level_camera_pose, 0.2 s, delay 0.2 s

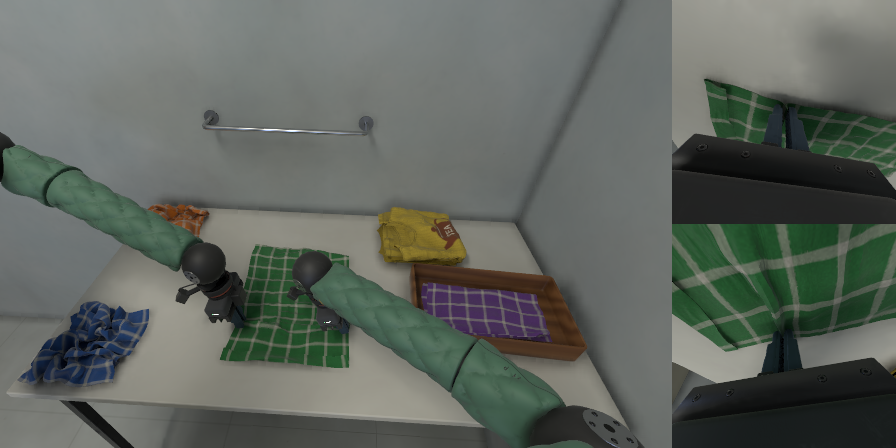R 33 729 479, 34 94 -2, 5 0 100, 3. L -226 730 494, 21 98 -1, 5 0 100, 7. Base. Camera 745, 1 64 77, 100 -2 0
R508682370534594498505500600003 L443683373521598499505500600007 B500500500

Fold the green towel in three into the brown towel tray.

R508681370534594498505500600005 L443681374521598499505500600008
